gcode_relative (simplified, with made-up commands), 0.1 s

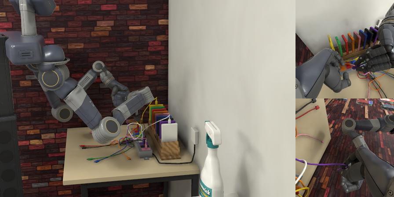R 466 49 180, 35 81 -47, -89 44 9, 0, tips 15 38 124, 16 54 126, 6 45 63, -10 43 56, -22 42 51. L 482 91 175, -16 -47 -87, -95 30 2, 10, tips 17 -29 106, 17 -65 108, 6 -43 74, -10 -41 66, -22 -39 59. Base. Camera -228 -1751 739, 41 88 -26, 91 -42 -1

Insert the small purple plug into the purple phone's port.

T1 G91 G1 X6.1 Y-12.8 Z3.4 A-1.8 B2.7 C-4.0 S0.0
T2 G91 G1 X0.1 Y0.0 Z0.4
